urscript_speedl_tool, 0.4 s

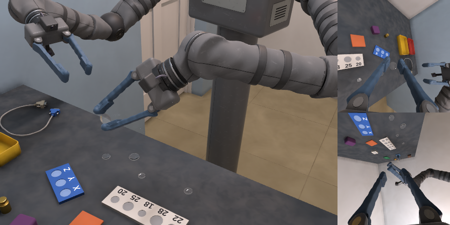R -222 343 709, 61 44 -66, 73 2 69, 46. L -133 391 581, -81 58 1, -45 -64 63, 24. Camera 1389, 0 55 84, 100 0 0

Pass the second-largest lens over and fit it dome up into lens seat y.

speedl(in_tool([0.027, 0.000, -0.162, 0.00, 0.00, 0.00]), a=5) # right
rq_move(160) # right
speedl(in_tool([0.006, 0.005, 0.131, 0.49, -0.09, 0.47]), a=5) # left
rq_move(210) # left
